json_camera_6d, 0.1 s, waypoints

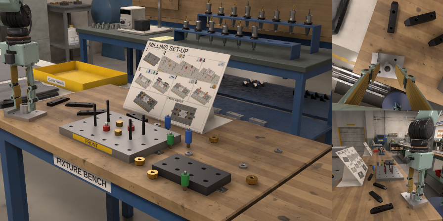R -550 -27 1744, -1 95 31, 88 16 -45, 60. Camera 1436, 1 -95 -32
{"arm": {"position": [-0.550, -0.027, 1.744], "rotation": [0.479, -0.274, 0.834, 0.878, 0.156, -0.453], "gripper": 0.060}}

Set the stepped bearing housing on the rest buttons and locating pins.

{"arm": {"position": [-0.550, -0.027, 1.744], "rotation": [0.480, -0.275, 0.833, 0.878, 0.156, -0.453], "gripper": 0.015}}
